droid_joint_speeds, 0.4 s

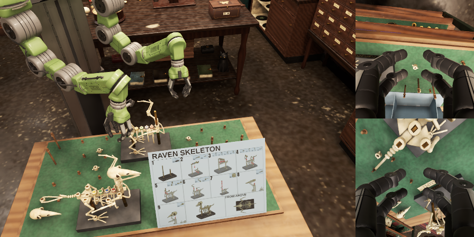R joints -20 12 59 41 100 157 106, 550 -75 193, -3 -20 -98, 93 35 -10, 26, tips 18 -21 147, 18 21 147, -18 21 147, -18 -21 147. L joints 19 -16 64 74 129 148 -11, 489 300 182, 19 -9 -98, 44 90 0, 24, tips 18 20 147, 18 -20 146, -18 -19 146, -18 19 146. Torso joints 841. Base. Camera 1314 -307 979, -59 42 -69, 61 79 -4

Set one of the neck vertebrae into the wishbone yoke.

[0.17, -0.19, -0.41, 0.44, -0.06, -0.20, 0.56, 0.79, 0.000, 0.000, 0.000, 0.000, 0.000, 0.000, 0.000, 0.000, 0.000, 0.000, 0.000, 0.000, 0.00, 0.00, 0.00, 0.00, 0.00, 0.00, 0.00, 0.81, 0.000, 0.000, 0.000, 0.000, 0.000, 0.000, 0.000, 0.000, 0.000, 0.000, 0.000, 0.000, 0.000, 0.000, 0.000, 0.000]
